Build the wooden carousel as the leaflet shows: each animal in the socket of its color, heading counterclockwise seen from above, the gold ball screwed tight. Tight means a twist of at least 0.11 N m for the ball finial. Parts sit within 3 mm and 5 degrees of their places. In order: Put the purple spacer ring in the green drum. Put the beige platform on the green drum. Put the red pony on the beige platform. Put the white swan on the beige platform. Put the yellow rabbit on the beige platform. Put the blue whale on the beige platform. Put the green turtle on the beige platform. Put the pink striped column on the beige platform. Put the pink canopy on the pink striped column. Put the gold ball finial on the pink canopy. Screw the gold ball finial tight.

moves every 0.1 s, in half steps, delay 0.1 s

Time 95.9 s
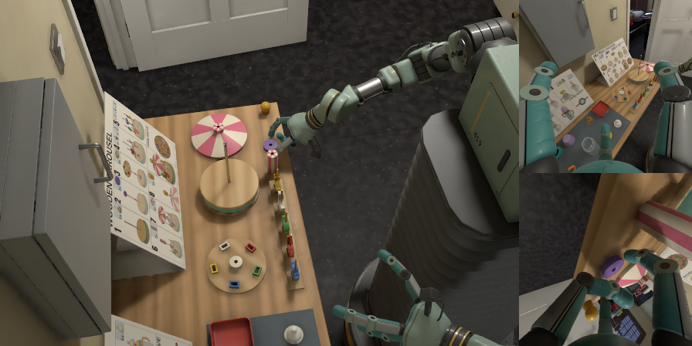C555 R507846518435576501424435502055t500528601i534520647m466519647e610784540 L540735351422525558549466580142t500582647i571459647m429459647e625778311

hold
Rt500500501
hold
Ri491495500m509495500
Ri493496502m507496502
Ri493496502m507496502
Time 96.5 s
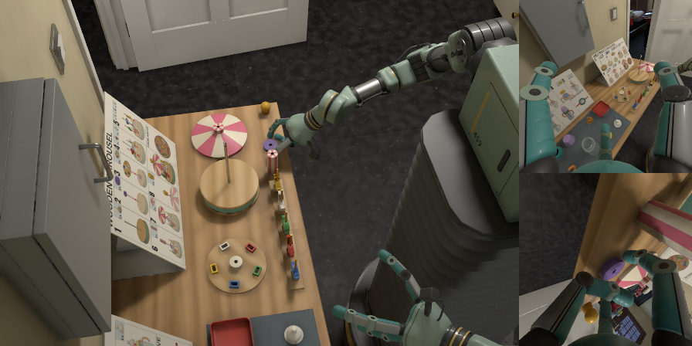C555 R506847518435576501424435502050t500528602i530517647m470517647e609784539 L540735351422525558549466580142t500582647i571459647m429459647e625778311

Ri492495501m509495501
Ri492496501m509495500
Ri491496501m511495500
Ri489496499m512495498
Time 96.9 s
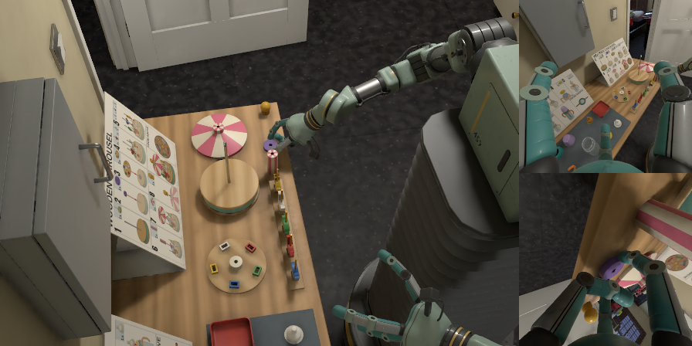C555 R506846518435576501424435502044t500528602i527514650m473514650e609784539 L540735351422525558549466580142t500582647i571459647m429459647e625778311

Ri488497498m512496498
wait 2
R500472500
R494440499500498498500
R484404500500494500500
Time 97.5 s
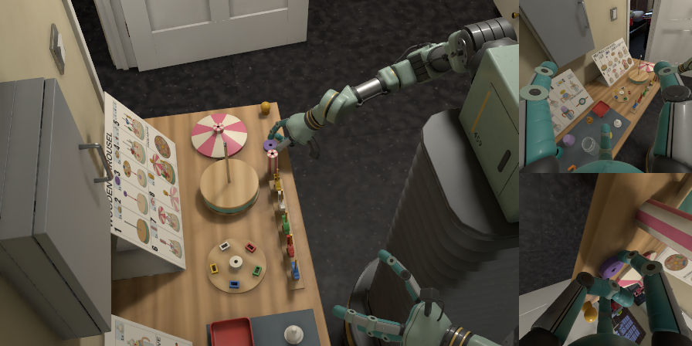C555 R506846518435576502424435502043t500528603i527513651m473513651e609784540 L540735351422525558549466580142t500582647i571459647m429459647e625778311

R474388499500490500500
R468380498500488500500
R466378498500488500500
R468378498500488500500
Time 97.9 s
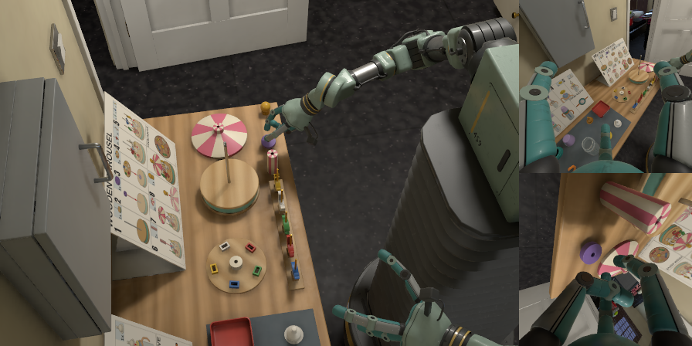C555 R502828517435576499424435499030t500528602i517512649m483511649e605777547 L540735351422525558549466580142t500582647i571459647m429459647e625778311

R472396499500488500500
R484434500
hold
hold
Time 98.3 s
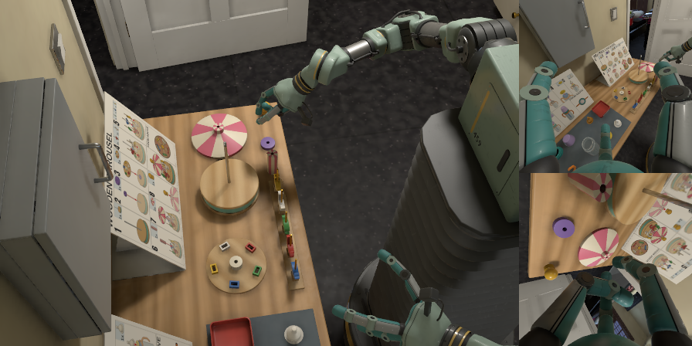C555 R497811517435576495424435493028t500528602i516511649m485510649e598767554 L540735351422525558549466580142t500582647i571459647m429459647e625778311

hold
R516518502500504500500
R530542505500506500500
R547566507500510500500
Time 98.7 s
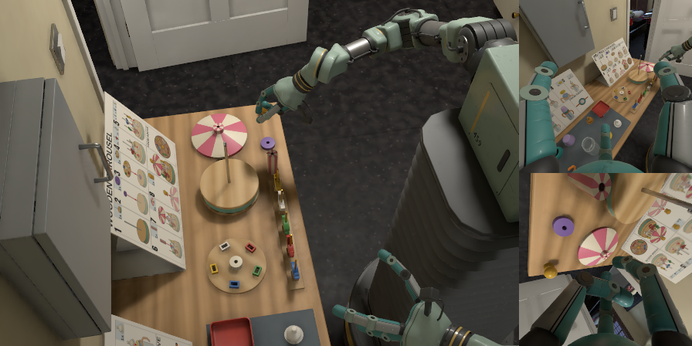C555 R498812517435576495424435494028t500528602i516511649m485510649e598767554 L540735351422525558549466580142t500582647i571459647m429459647e625778311

R553574510500512502500
R553574508500512502500
R549568508500512500500
R540556506500510500500
